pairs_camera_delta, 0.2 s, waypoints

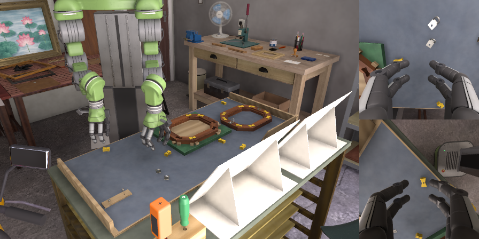R -347 77 1296, 1 89 46, 7 -46 88, 41, tips 19 -29 147, 18 29 147, -18 29 146, -18 -29 146. L -98 99 1216, 0 89 45, -73 31 -61, 41, tips 19 29 147, 18 -28 146, -18 -29 147, -18 28 147. Base. Camera 1633, -2 -89 -46

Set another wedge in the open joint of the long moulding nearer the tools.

R: position x=+25 y=+18 z=+24 rotation rx=-0.2 ry=-6.0 rz=-3.6 grip=-1 thumb thumb_x=+0 thumb_y=+0 thumb_z=+0 index index_x=+0 index_y=+0 index_z=+0 middle middle_x=+0 middle_y=+0 middle_z=+0 ring ring_x=+0 ring_y=+0 ring_z=+0 | L: position x=+64 y=-7 z=+11 rotation rx=+0.3 ry=-15.0 rz=-7.9 thumb thumb_x=+0 thumb_y=+0 thumb_z=+0 index index_x=+0 index_y=-1 index_z=+0 middle middle_x=+0 middle_y=+0 middle_z=+0 ring ring_x=+0 ring_y=+0 ring_z=+0 | base forward=+0 left=+0 turn_left=+0.0
